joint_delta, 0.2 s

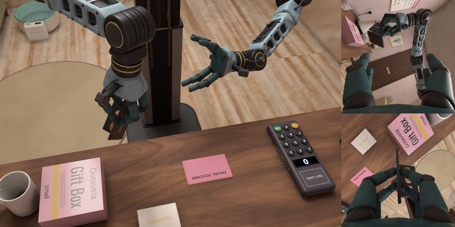R joints 100 23 -97 59 -89 97 -17, 602 -200 232, 2 -17 -98, -62 -77 12, 0, tips 19 -8 128, 19 7 128, -19 8 128, -19 -7 128. L joints 33 49 -65 105 12 38 -154, 446 8 218, 25 -92 31, -30 23 93, 112, tips 19 66 131, 19 -66 131, -19 -66 131, -19 66 131. Torso joints 803. Camera 1054 -186 750, -64 13 -76, 21 98 0

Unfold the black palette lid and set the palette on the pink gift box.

R501482389509368422479500t500514493i500473482m500473482r500527481 L500503501504501500501500t500500501i500500501m500500500r500500501 T499
